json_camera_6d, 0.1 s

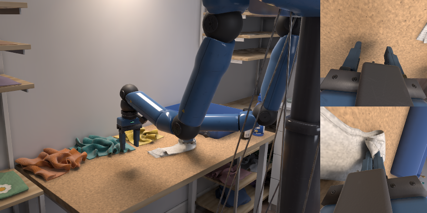R 135 168 1650, 3 43 90, 6 -90 43, 6. L -129 162 1388, -2 97 26, 83 -13 55, 54. Base. Camera 615, 1 -97 -26
{"right": {"position": [0.135, 0.168, 1.650], "rotation": [-0.998, -0.036, 0.054, 0.056, -0.900, 0.432], "gripper": 0.006}, "left": {"position": [-0.129, 0.162, 1.388], "rotation": [-0.564, -0.225, 0.795, 0.826, -0.128, 0.549], "gripper": 0.054}, "base": [0.000, 0.000, 0.000]}

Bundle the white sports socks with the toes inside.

{"right": {"position": [0.135, 0.170, 1.650], "rotation": [-0.998, -0.037, 0.053, 0.056, -0.902, 0.428], "gripper": 0.004}, "left": {"position": [-0.129, 0.162, 1.388], "rotation": [-0.563, -0.225, 0.795, 0.826, -0.128, 0.549], "gripper": 0.054}, "base": [0.000, 0.000, 0.000]}
